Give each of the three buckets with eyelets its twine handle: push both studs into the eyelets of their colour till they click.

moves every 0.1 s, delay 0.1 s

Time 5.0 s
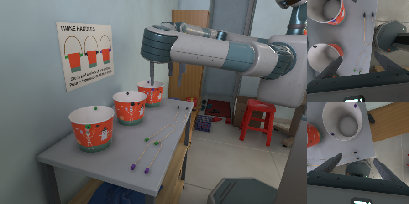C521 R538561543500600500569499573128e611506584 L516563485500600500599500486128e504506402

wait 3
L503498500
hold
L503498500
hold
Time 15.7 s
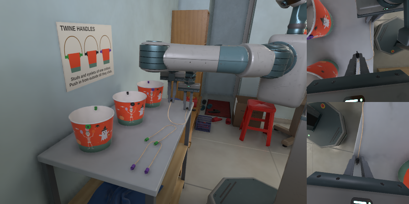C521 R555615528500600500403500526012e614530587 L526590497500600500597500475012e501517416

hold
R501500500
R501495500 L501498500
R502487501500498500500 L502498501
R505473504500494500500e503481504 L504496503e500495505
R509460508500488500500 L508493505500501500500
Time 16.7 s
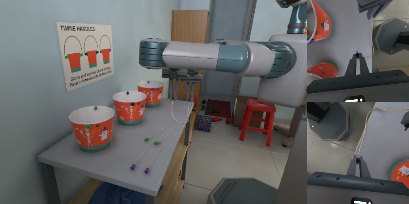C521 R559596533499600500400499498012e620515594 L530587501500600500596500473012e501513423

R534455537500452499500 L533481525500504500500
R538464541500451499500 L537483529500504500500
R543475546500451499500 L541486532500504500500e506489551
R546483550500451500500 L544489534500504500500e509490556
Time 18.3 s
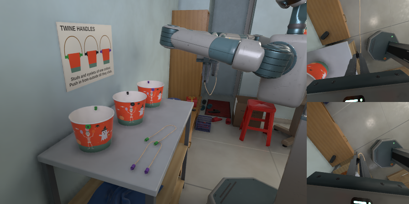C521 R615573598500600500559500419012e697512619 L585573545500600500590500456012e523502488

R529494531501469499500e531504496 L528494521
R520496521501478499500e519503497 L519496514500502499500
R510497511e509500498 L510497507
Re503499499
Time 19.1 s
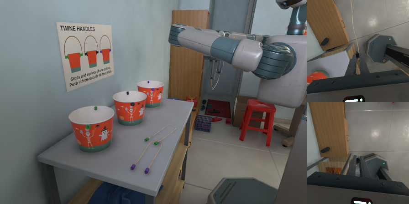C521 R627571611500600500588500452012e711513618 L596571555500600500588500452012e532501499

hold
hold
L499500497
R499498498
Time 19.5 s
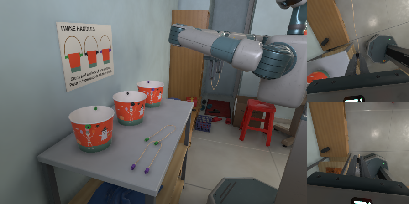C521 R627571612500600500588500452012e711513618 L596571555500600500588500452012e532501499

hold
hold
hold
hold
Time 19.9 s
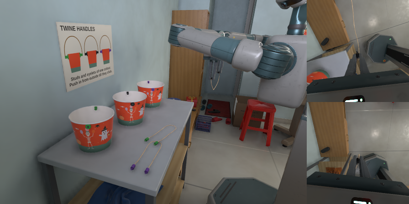C521 R627571611500600500588500452012e711513618 L596571554500600500588500452012e532501499

B501501503
B502504511
B504509522
L498499498 B507514534
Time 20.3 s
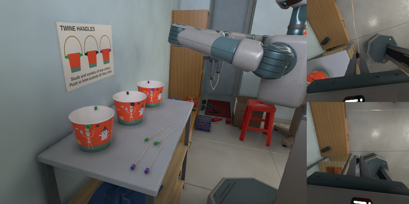C521 R625571611500600500588500453012e708513618 L594571553500600500588500453012e531501497

B509518544
B511522554
B512525563
B513528570
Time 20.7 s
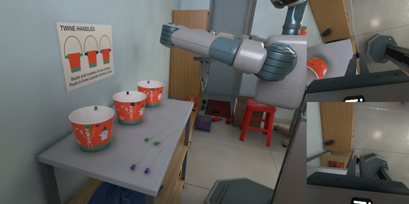C521 R593571600500600500594500467012e669513619 L571571538500600500594500467012e515501468

R501499498 B514530574
B514532577
B514532579
B514532579
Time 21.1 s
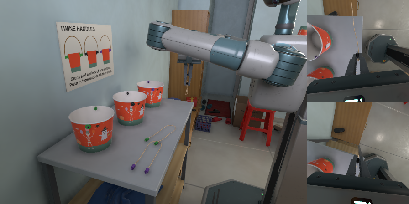C521 R550571575500600500599500489012e619513611 L542571510500600500599500489012e503501429

B514531576
B513529572
B512526566
B511523558
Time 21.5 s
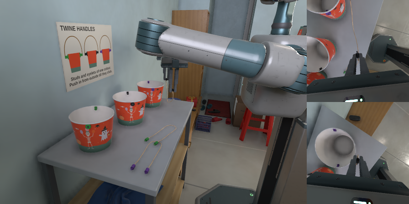C521 R517571545500600500600500508012e584513597 L523571480500600500600500509012e500501399

B510519549
B508515538
B505510527
B503506515
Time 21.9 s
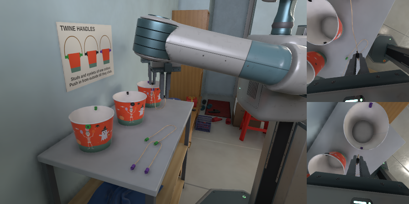C521 R496571517500600500597500524012e552513578 L511571454500600501597500524012e503501369

hold
L502499500499500500500
hold
hold
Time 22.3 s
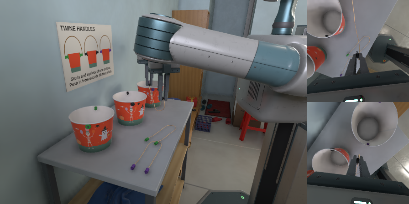C521 R494571514500600500597500526012e550513577 L511571452500600500597500526012e503501367

hold
hold
hold
hold
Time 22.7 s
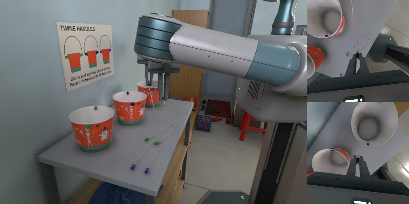C521 R494571514500600500597500526012e550513577 L511571451500600500597500526012e503501367

hold
hold
hold
hold
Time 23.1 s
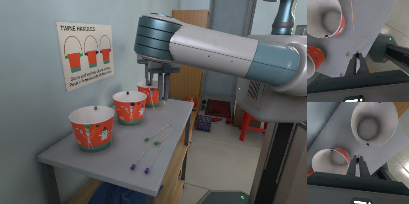C521 R494571514500600500597500526012e550513577 L511571451500600500597500526012e503501367

R501499504 L501499504
R500499510 L501499510
R499499520 L500499520
R496499527 L497500527
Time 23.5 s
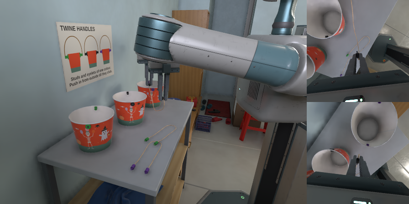C521 R494571516500600500597500526012e552513578 L511571453500600500597500526012e503501370

R490499528 L491501529
R483500524 L484502525
R474502513501499500500 L474503513
R467504502 L467504502501499501500
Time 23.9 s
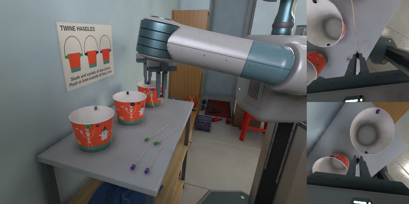C521 R490571525500600499597500526012e553514579 L507571463501600499597500526012e503502379

R465505494 L465505494
R467505491 L467505491
R475503492 L475504493
R483501495 L483502495
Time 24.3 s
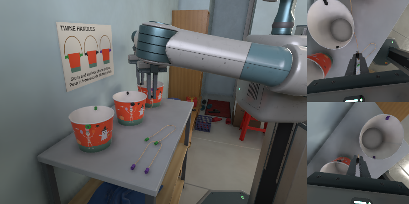C521 R478573524501600500596499527012e545515573 L495573461500600500596500527012e502505377

hold
R497499498
R500499498500500501500 L500499498
Re499498499
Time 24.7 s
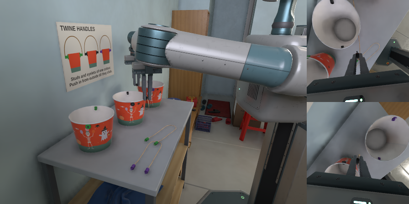C521 R475574523500600500596500527012e543515572 L492574461500600500596500527012e502506376

hold
hold
hold
hold
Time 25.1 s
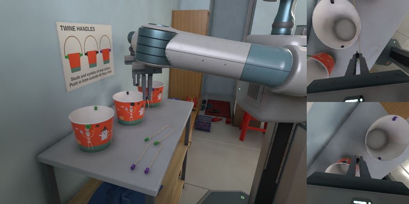C521 R475574523500600500596500527012e544514572 L492574461500600500596500527012e502505376

R497501498 L497501498e500500501
R492504496 L492504497e500502500
R484509493 L483509495e499507499
R478513490 L475514494501501500500e498513499
R473516488500501500500 L469517493e498515499
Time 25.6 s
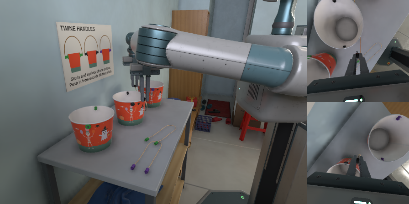C521 R470577522500600500596500526012e540515570 L487577460500600500596500527012e502507376

R472517488 L469517493
R477514489 L474514495
R485509490 L481510498500501501500
R493504491 L490505501
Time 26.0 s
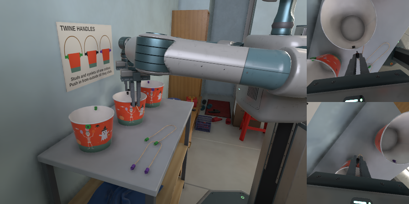C521 R462582518501600500597499526012e533517564 L478582458501600500597499526012e502511376

R498501492 L495501503
R501499494 L499499503
R501499495 L500499502
hold
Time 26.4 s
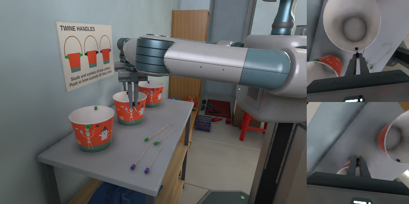C521 R461582516500600500597500526012e532517563 L476583459500600500597500525012e502511377

L501499501
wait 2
L501500501
R502500497 L501501501
R502501497 L501502501
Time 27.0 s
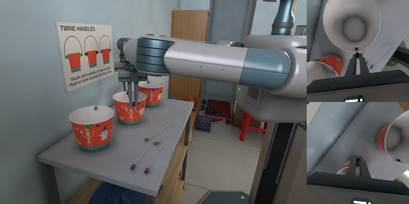C521 R461582516500600501597500526012e532517563 L476583459500600500597500525012e502511378

R502502497 L501503501
R502502496 L501502502
R502500495 L500500503
R503499493 L500500504
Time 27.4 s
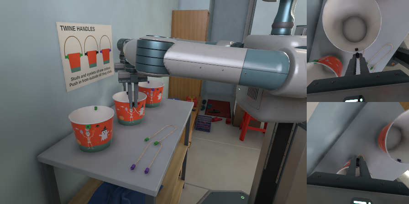C521 R461583516500600501597500526012e532518563 L476584460500600500597500525012e502512378

R503499492 L500500506
R503499491499500500500 L499500507
R503499490 L499500508
R503499489 L499500509
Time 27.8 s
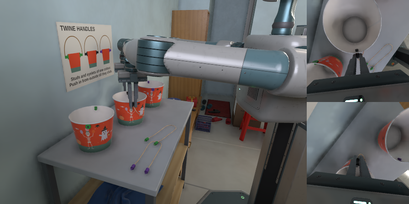C521 R461583515500600501597500525012e532518562 L476584461500600499597500525012e502512380

R503499489 L500500509
R503499491
hold
L500500506
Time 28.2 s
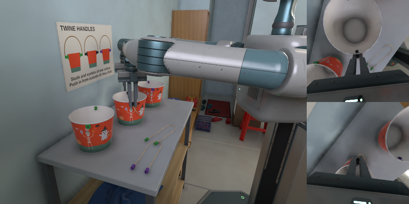C521 R462583514499600502597500525012e532518562 L475584461500600498597500526012e502512382

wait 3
R502499493 L501500504
R501499495 L502500502
R501499498 L502500500
R500499499 L503500498
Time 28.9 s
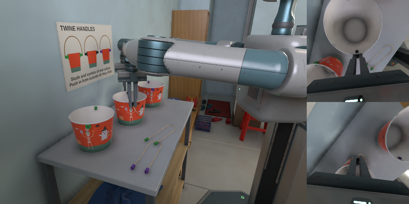C521 R462583514500600501597500525012e532518562 L475584461500600499597500525012e502512381

R501499500
hold
hold
hold
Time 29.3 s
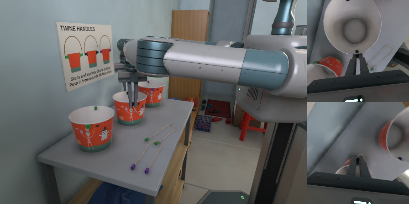C521 R462583514500600500597500526012e532518563 L476584461499600501597500525012e502513380

R501499501501500500518 L502500498500500499518
R501498501 L502499498
L501498498
hold
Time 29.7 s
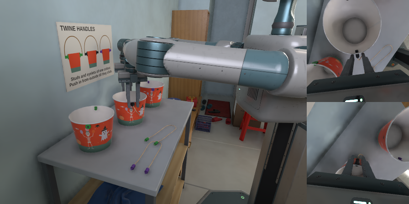C521 R462583514500600500597500526030e532518563 L476584461500600501597499525030e502513380

R501495499 L501495498
R500490500 L501490498
R501482500 L502482495500499501500
R502474499500501500500 L504474492500497501500e501483496
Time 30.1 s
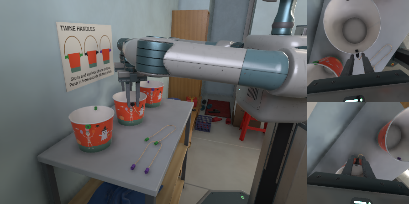C521 R461582515500600500597500526030e532517562 L476583461500600501597499525030e502512379

R505471491500503500500 L507472486500492500500
R510472480500506500500 L510475479500485500500
R515480466500510500500e493487491 L514485471500475499500
R521488452500513500500e489490487 L517495463500467500500
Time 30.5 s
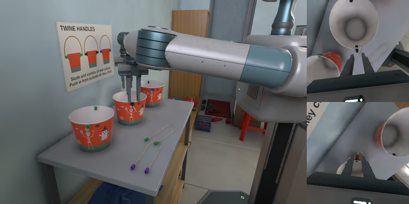C521 R463574512500600500597500523030e531514562 L477575457500600501594500533030e502506375

R525495443500515500500 L521504457500460499500
R528498439500516500500 L523509454500457499500e501498455
R528500439500517500500 L523511452500456499500e503498453
R528500439500518500500 L524512451500456499500e505498452
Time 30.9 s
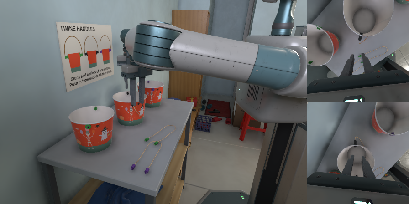C521 R471571493499600501600500504030e526510556 L484575442499600501568500573030e503504357

R528501438499518499500 L524513451500455499500
R528500437499517499500 L523513451500455499500
R528503438499517499500 L523513452500455499500
R527508440500517500500 L523513453500455499500
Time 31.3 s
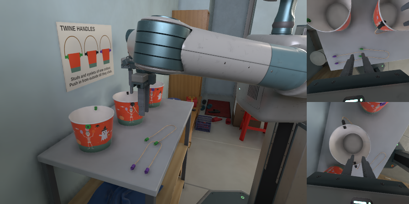C521 R480572473500600500599500484030e519509546 L492580426499600500523500597030e505504341

R525518443500517500500 L523512455500455499500
R523529448499517500500 L522513457500455499500e514500460
R521541453499518500500 L521513459500456499500e514502464
R519551457499518500500 L521513461500456499500e515502465
